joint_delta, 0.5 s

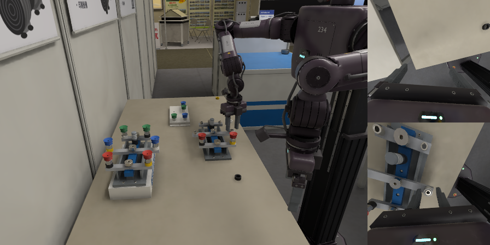R joints 87 45 -115 120 -67 -15 61, 349 -161 82, 0 0 -100, -98 -20 0, 38. L joints 123 69 -135 105 -74 7 92, 436 383 190, 0 0 -100, -52 -86 0, 110. Torso joints 815. Base. Camera 798 792 609, -20 -88 -44, -97 23 -2

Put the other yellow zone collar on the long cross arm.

R566761435572507496301500 L502501501500497501499500 T498
